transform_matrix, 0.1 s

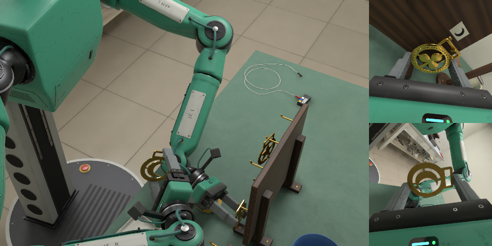R 479 -243 257, -56 82 -13, 25 32 92, 87. L 654 -184 72, 91 -35 -21, -16 -78 61, 74. Camera 746 -827 1064, -24 65 -72, 94 33 0
right matrix: -0.787 0.250 -0.564 0.479 -0.484 0.316 0.816 -0.243 0.383 0.915 -0.127 0.257; gripper: 0.087
left matrix: 0.375 -0.157 0.913 0.654 0.524 -0.777 -0.349 -0.184 0.764 0.610 -0.209 0.072; gripper: 0.074

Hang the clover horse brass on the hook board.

right matrix: -0.786 0.251 -0.564 0.479 -0.485 0.315 0.816 -0.243 0.383 0.915 -0.126 0.257; gripper: 0.076
left matrix: 0.414 -0.126 0.902 0.652 0.516 -0.783 -0.346 -0.183 0.750 0.609 -0.259 0.073; gripper: 0.063
